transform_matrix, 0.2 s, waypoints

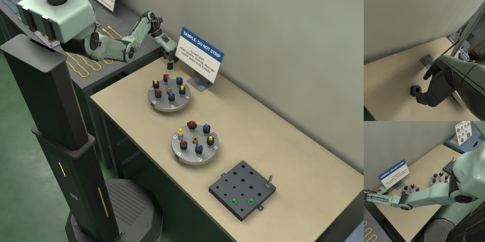R 709 60 930, 0 -1 -100, 2 -100 1, 28, tips 19 24 148, 19 90 150, 7 52 89, -13 48 80. Base. Camera -645 -951 2328, 54 37 -75, 56 -83 0
matrix: 1.000 0.018 -0.002 0.709 0.018 -1.000 -0.013 0.060 -0.002 0.013 -1.000 0.930; gripper: 0.028; thumb: 0.019 0.024 0.148; index: 0.019 0.090 0.150; middle: 0.007 0.052 0.089; ring: -0.013 0.048 0.080
base: 0.000 0.000 0.000

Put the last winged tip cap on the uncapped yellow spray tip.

matrix: 1.000 -0.008 0.000 0.708 -0.008 -1.000 -0.001 0.058 0.000 0.001 -1.000 0.917; thumb: 0.019 0.023 0.148; index: 0.019 0.089 0.150; middle: 0.007 0.053 0.090
